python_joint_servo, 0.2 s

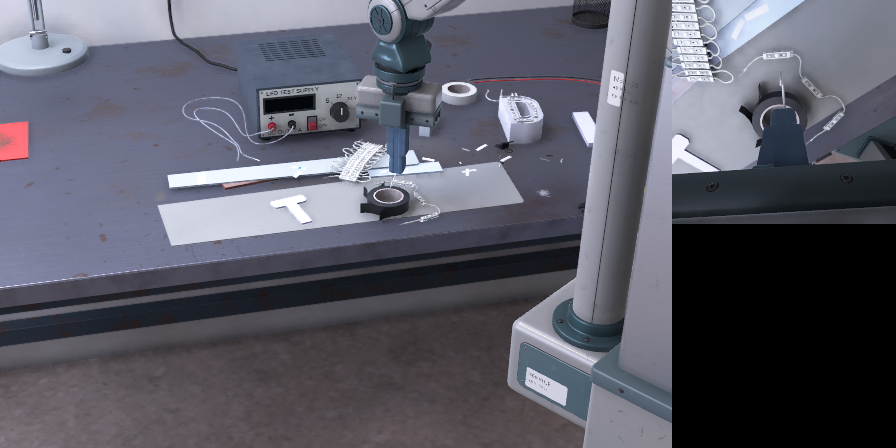R joints -77 54 7 76 -8 51 60, 149 622 61, 0 -1 -100, 44 -90 1, 0. Torso joints 522. Camera -927 -293 810, 62 59 -52, 69 -72 0
arm.servo_j([-1.352, 0.950, 0.126, 1.322, -0.131, 0.882, 1.055])
arm.gripper.move(0.000)
torso.move(0.522)

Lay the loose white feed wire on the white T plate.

arm.servo_j([-1.391, 0.990, 0.163, 1.236, -0.164, 0.931, 0.968])
